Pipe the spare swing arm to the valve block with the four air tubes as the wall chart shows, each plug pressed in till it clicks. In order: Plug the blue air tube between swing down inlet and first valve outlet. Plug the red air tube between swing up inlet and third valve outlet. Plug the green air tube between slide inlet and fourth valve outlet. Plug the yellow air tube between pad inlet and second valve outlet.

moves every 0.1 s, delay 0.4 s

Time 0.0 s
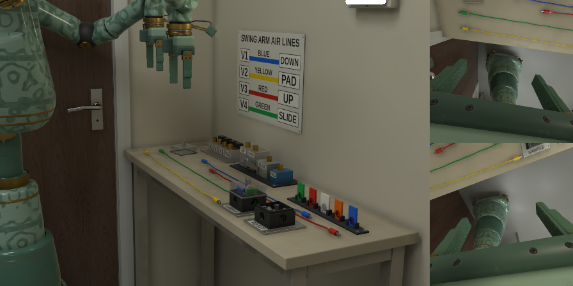C513 R479551650500600500535500406110e453470587 L454549738500600501535501406110e394524764

hold
B501498501
B504493503
R500500499 L500500499 B508485506
B512478510
B516472513
B520466515
B522461518
B524457520
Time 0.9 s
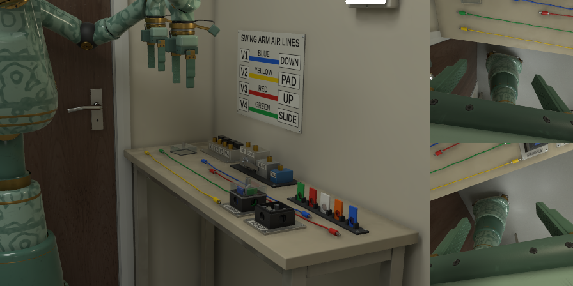C513 R484551648501600500536500407110e459470585 L457549736500600500537500407110e397524761

B526455520
B527453521
B527453521
B527454521
B525456520
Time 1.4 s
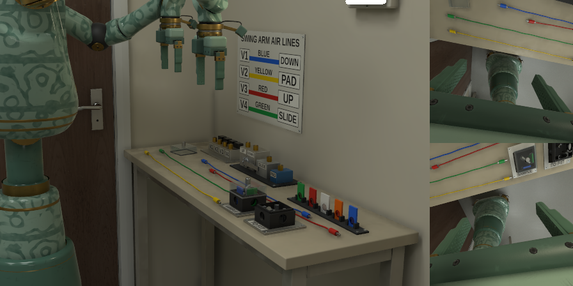C513 R503551642500600500542500409110e483470577 L471549727500600500543500410110e409524748

B523460518
B520464516
B517470513
B513476510
L498499501 B509483507
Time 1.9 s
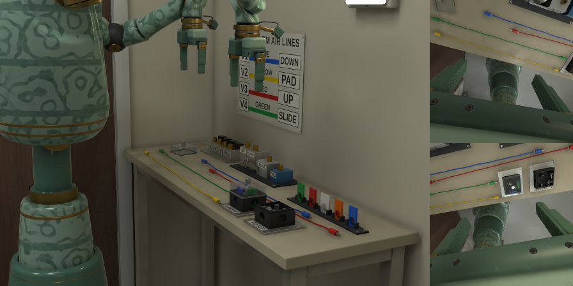C513 R526551636500600500549500413110e510470569 L487549718500600501549501413110e424524735

B505491504
hold
hold
hold
hold
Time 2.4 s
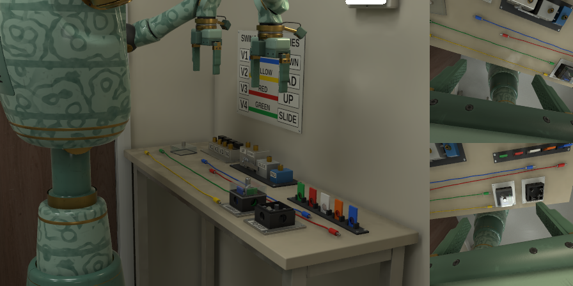C513 R537551633500600500552500415110e523470566 L496549714499600501552501415110e431524729

hold
R500502500 L500501500
R499507500e501510499 L499507500e500507500
R499514500e502520498 L499515500e501515501
R500522499e502527498 L500522500e501522501
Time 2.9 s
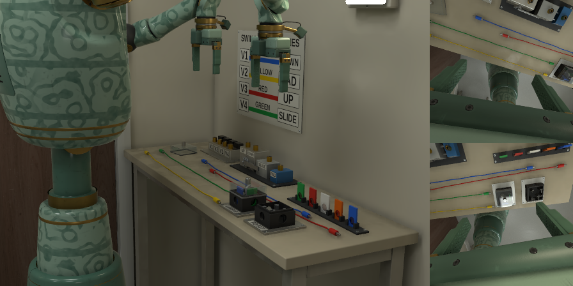C513 R537551633500600500552500415110e523470566 L495549715500600500552501415110e431524729

R500527500e503529499 L501526500e500525500
R500524500e503527499 L500524500e500524501
R499522500e502525499 L499522500e501523502
R500520500e502524499 L499520500e501521503
R500519500e502523499 L499520500e501520503
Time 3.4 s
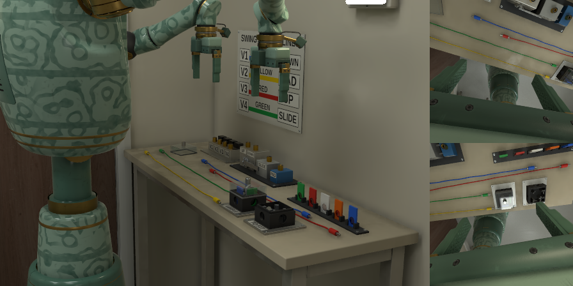C513 R537560633500600500552500415110e524480566 L495558715500600500552501415110e431533729

R500519500e503523499 L500520500e501520503
R499520499e503523499 L500520500e501520503
R499519499e503522499 L499518500e502519504
R499517500e503522498 L499517500e502518505
R500513500e503521497 L499513500e503516507
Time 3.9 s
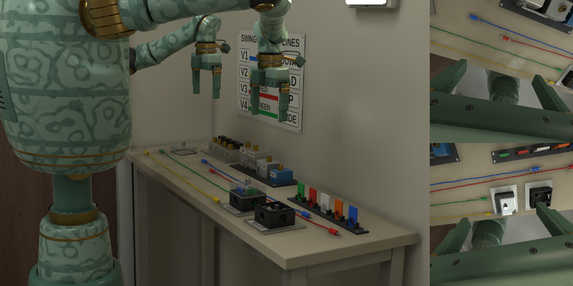C513 R537571634500600500552500415110e526493565 L495570715500600500552501415110e431544731

Re502514498 L500506499
R499501500
L499499500
hold
hold
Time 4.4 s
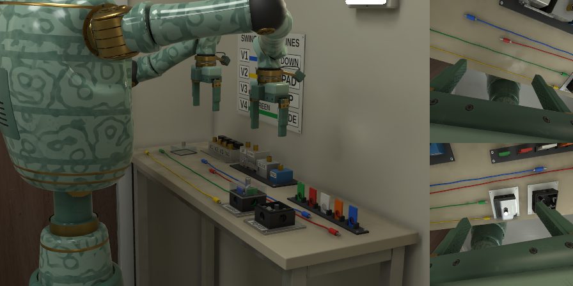C513 R537579633500600500552500415110e527504564 L495577715500600500552501415110e432553733

R501501498504504502497 L504503502503506495500
R500502497508509505492 L507505505507513489493e492520491
R500503495512513508500 L510507507511519484500e488533483
R499503494515516510494 L511508509514523482496e484541475
R500503494516518511500 L511510510517524481500e479542473
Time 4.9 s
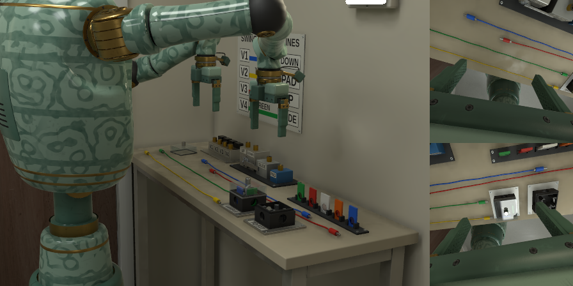C513 R537579633499600502550502414107e527504563 L496578715502600502550501413110e432554733

R500502494516518511494 L511509509519524481495e475541468
R500502494515519511500 L510508508521523482500e474541460
R501502494515519511494 L509506508523522483496
R502502494514519511500 L508505506524521483500
R503501495514520511494 L509502504525520483495
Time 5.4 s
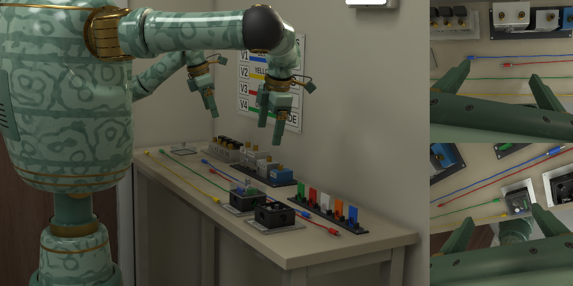C513 R537581631486595530521532408090e523513546 L501582720537591519513515402094e423573720

R505502496514521510500 L509499503525520483500e464516486
R506503496513522510494 L510496503525519483495e464510494
R507504497512523509500 L510494503526518482500e465506500
R508504498512523509494 L510493504526518482496e467503505
R508504498511523509500 L509491503526519483500e470495522
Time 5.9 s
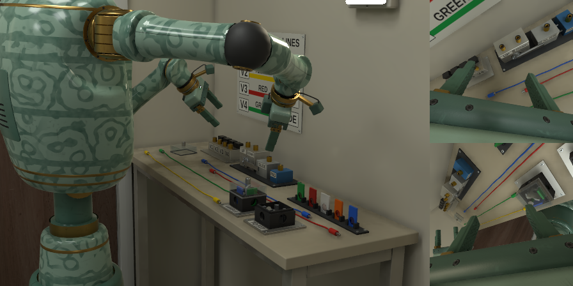C513 R538582628485580558479555419078e515519533 L506584723570564531486555418085e406587706

R508505497511523510494 L508490502526519483495e473484540
R507505498511523510500 L505493500525520484500e477478544
R507504498511523510494 L502495498525521485496e482477539
R506504497510522510500 L499497495526522487500e487478533
R506503497510521510495 L497499494526523488495e491482525
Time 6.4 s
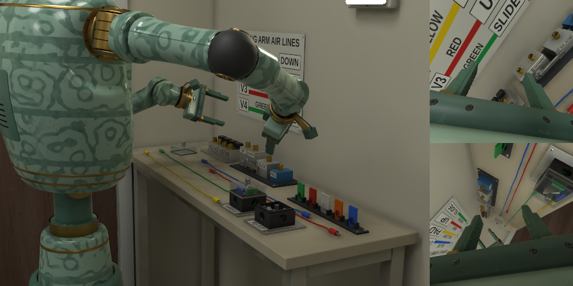C513 R543584627501564577440562449060e509522525 L512580724594525525487590458071e390586715

R506502498511520511500 L494503493526523489500e495487517
R505502497511519511497 L492504493526523490500e498493509
R505502496510519511500 L490505494526522490500e501495505
R505502496509518511500 L489508493527522492500e505496505
R505503497508517511500 L489506495527521490500e509496506
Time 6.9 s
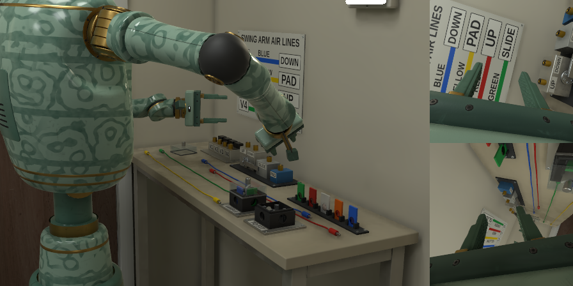C513 R546586626522550584416553490049e506524522 L511579722600499491502600507062e384576729

R505504497508517511500 L489506495527521489497e512496506
R507503496507516511500 L489504495527520487500e515499501
R506504495506515511500 L489504496527519486500e517498501
R506504496505515511500 L490504496526519485500e519496502
R507505496505515510500 L491503497526518484500e522498500
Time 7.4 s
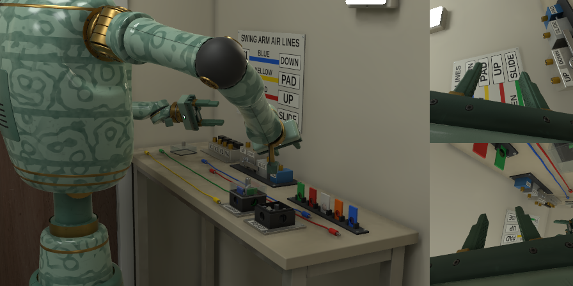C513 R549588624539543581409533527046e505526521 L506583719587496452530583547059e387574732

R508505497504515510500 L492503498525518482500e523498500
R507505496504515510500 L492504497525518482500e523494503
R507504496503515510500 L493504497524518481500
R507504497503515510500 L493504498523518481500
R507504497503515510500 L493505499523519480500
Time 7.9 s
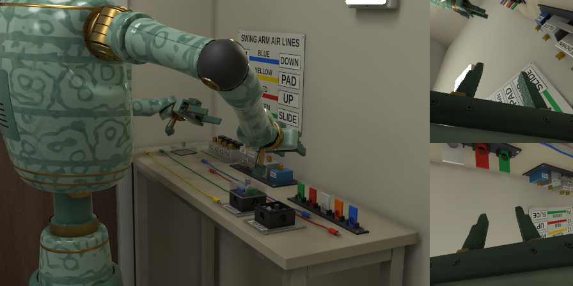C513 R553590622552545573416511553046e506527523 L500585717566504425567542561059e397573732

R507504497502515510500 L493505500523520480500
R507503497502515510500 L493506501522520480500
R507503497502515509500 L493507502521520480500
R507503496501516509500 L493508503520521481500
R506502496500517509500 L493509504520522481500
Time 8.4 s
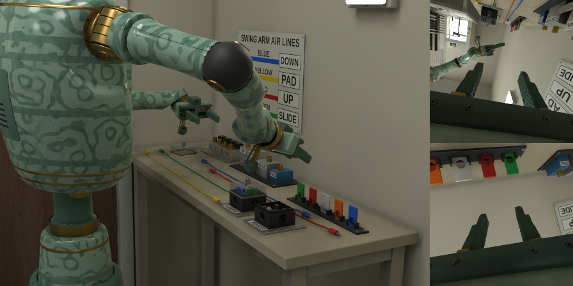C513 R557593620561552560434493574046e508527526 L496588716542521411591489540059e408568734

R505502496500517509500 L493509506519523482500
R503503496500516508500 L493510507519524482500
R502503495500516508500 L493510508518525483500
R502503495500517509500 L493511509518525484500
R501504495499517509500 L494511511518526485500
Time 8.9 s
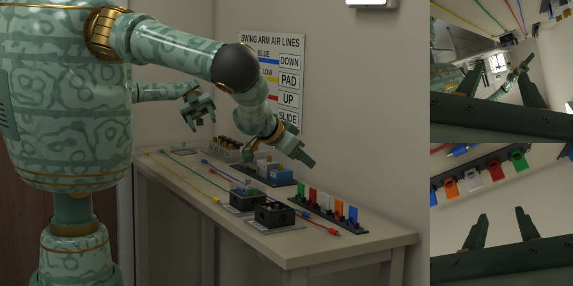C513 R561594618566562542460482590046e512529530 L493592719517543411586450493059e419562735

R499504495498517509500 L495511512517527486500
R499504494498517509500e509499514 L496511513516529487500
R498505494499517509500e509499515 L497511514516529488500
R497507494498518509500 L498511514516530489500e512493496
R496508494498518509500 L499511514516530491500e510492497
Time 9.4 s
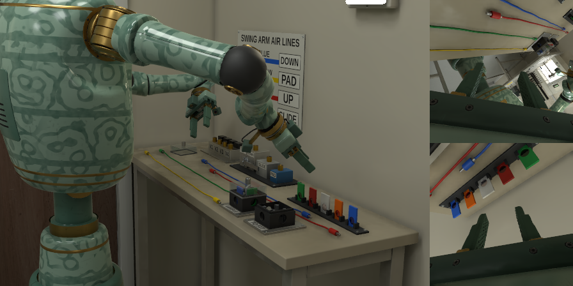C513 R561596615565573521492478597046e516530536 L489598724494568427552440440059e427557734

R497508494498519509500 L500511515516531493500e510492497
R497509493498520508500 L501511514516531495500e510495495
R497510493497520508500 L502511514516531496500
R497512494497520508500 L503510515516531498500
R498513496497521507500 L503511515517531500500
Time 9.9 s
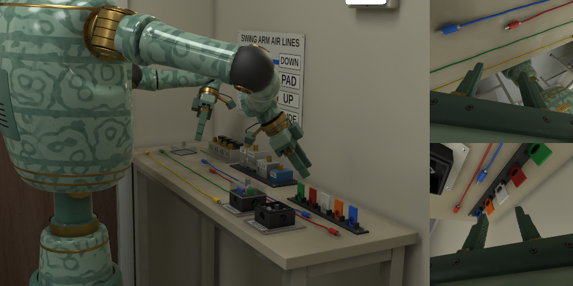C513 R560600612555583499528483595046e520530544 L488604732476587458499456410059e433553732

R499514496497522506500 L503511514518530502500
R500515497497522505500 L504511514519529504500
R501515498497521503500 L505511514520529505500
R502515499496520502500 L505511513521529506500
R503515500496519501500 L505510512520527506500
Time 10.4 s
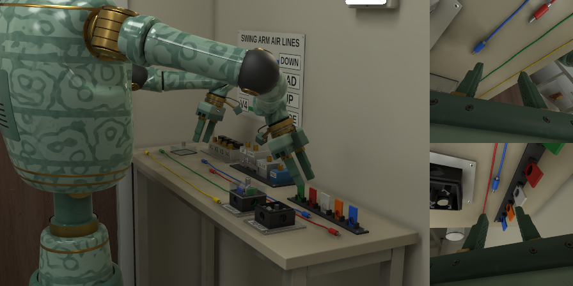C513 R559607609539589477563493577046e524533555 L490610740465594503447483417059e438554727

R503512501497515500500 L504509510517522505500
R502509501498510499500 L503507507512516504500
R500504501499505500500 L502503503507509502500
R500501500500502500500
R500499500
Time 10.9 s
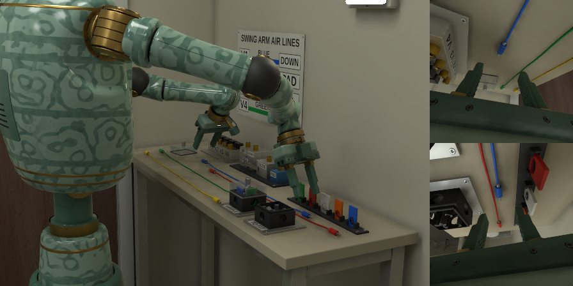C513 R561615609524589460586500551046e525538568 L493615747469580551414499449059e439558722

L499500500
hold
hold
R499510500500501500474 L498510500500499500471
R498520501500502500500 L497521500499499500500
R498522501500502500500 L497523499
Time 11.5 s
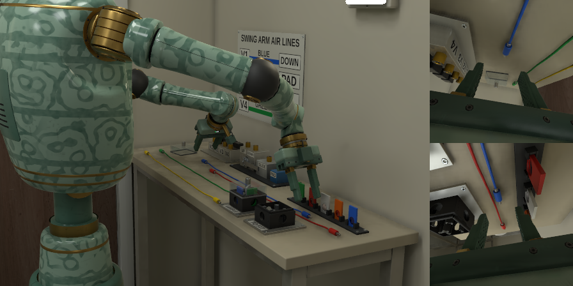C513 R561617609522588458589500546046e525538570 L493616748472576558410500456059e438559721

R499518501 L499519499
R499512500 L499513499
R499507500 L499508499
R500503500
L500501500
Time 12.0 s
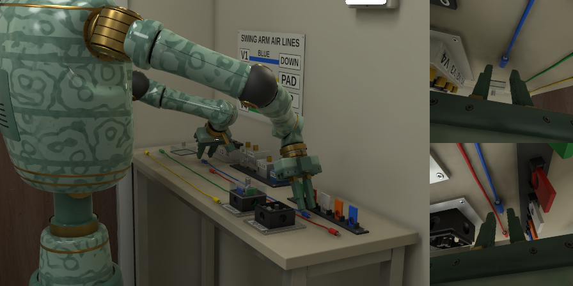C513 R560625610521588458590500544020e524543573 L493625748471577557411500455030e440560718

hold
R499502500500500500480 L500499500500500500470
L500499500
hold
R500501500
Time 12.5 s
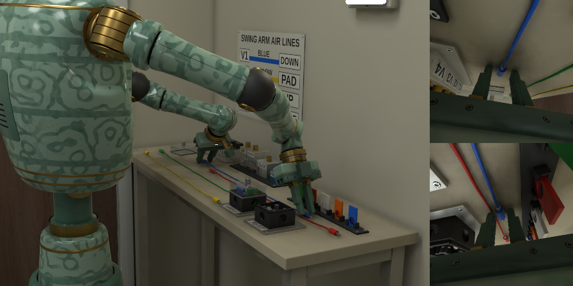C513 R560627610521588458590500544020e523544574 L492627748471577557410500456030e440561717

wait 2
R499489502503501500500 L500488500499498498500
R498475504506503499500 L500475500497496494500
R496461510513507499500 L500466500493492488500
R492455517520510499500 L499463500491488482500e477493531
R489456526523511499500 L500465503489486480500e476492529
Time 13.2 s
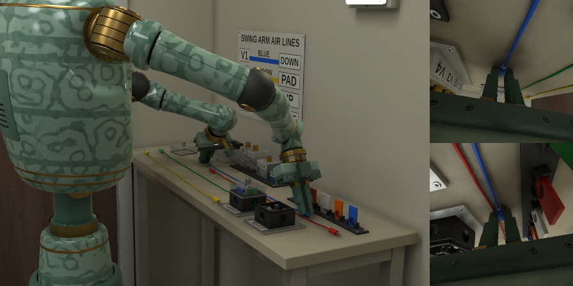C513 R560626610520588458590500544011e523543573 L492627747471577557411500455011e439561719

R486461534522511500500 L500471506489486481500
R484470542521511500500 L498480511489487482500
R482478549521510499500e502494503 L497485515490487482500
R481485552521510499500 L496490518490487481500
R480488552521510499500 L496492518490488481500
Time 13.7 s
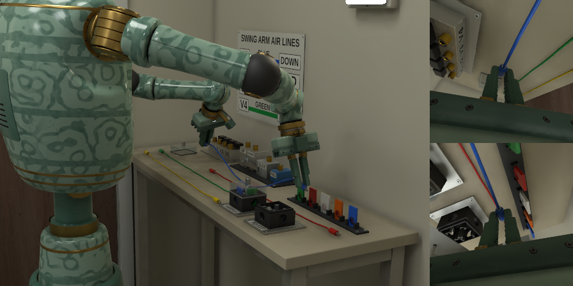C513 R557606619519597483595487528011e525533560 L493609748486590541422516439011e427558733

R479491553521510499500 L495494519490488481500
R479493553521509499500 L495495520490488482500
R480495554521509498500 L496496520490488482500
R481496554521510498500 L496496520490488481500
R481496554521510499500 L496496519490488481500
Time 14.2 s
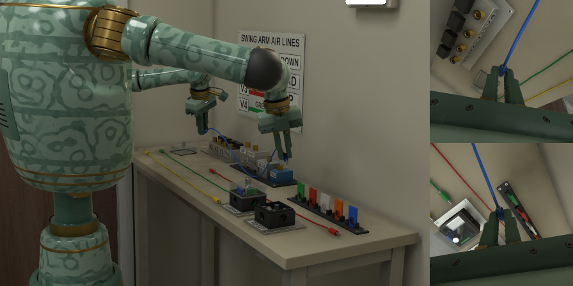C513 R547596645520597517598479503011e526534565 L491603756511597523446526420011e412558741

R480496553522509498500 L497497519490488482500
R481498553521509498500 L499498519491488482500
R484499554521510498500 L500499519491488482500
R488500554521510498500 L503499519491488482500
R492500555521510498500e480529533 L508500520490488481500
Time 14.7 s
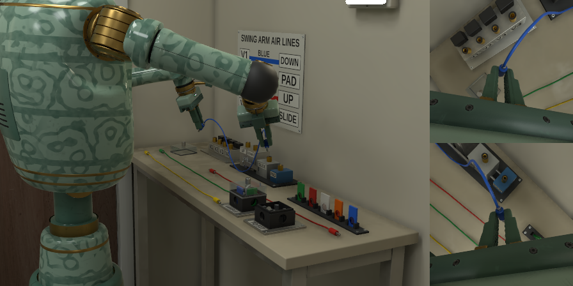C513 R537593673527584546596481478011e523543576 L489601767539591512474523406011e397559744

R498500555522510498500e476528535 L514500522490487480500
R504501553522510498500e472526536 L519501524490487481500
R508506547516507498500e475516536 L521505522493491486500
R509511539509504499500e480505536 L521510519497495493500
R509513525 L516513513
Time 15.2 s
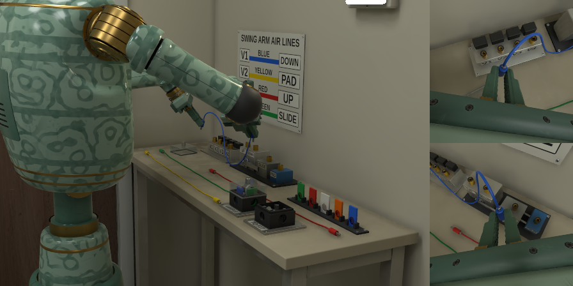C513 R531593702539562568589492456011e514558593 L491601778565575508502509400011e391564742

R507513512 L511512506
R503509504500500499500 L505508501500500500500
hold
hold
L500499499
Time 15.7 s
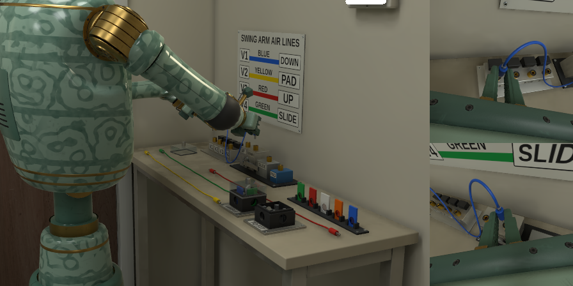C513 R534597721546548575585500447011e506561608 L500605788576564510514499401011e400566739

hold
hold
hold
L500498499
hold
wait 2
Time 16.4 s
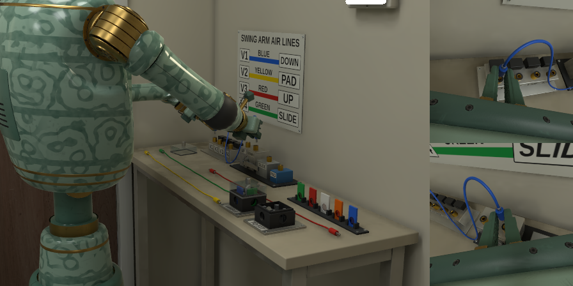C513 R535599722547547575585500447011e504562609 L502607788576564510514499401011e403566738

R498500496 L499503499501500499500
R497502493 L499507498501500498500
R498503494501500500500 L499507498
R499503498 L499505499
R500505500 L499505499
R500507500 L499507499
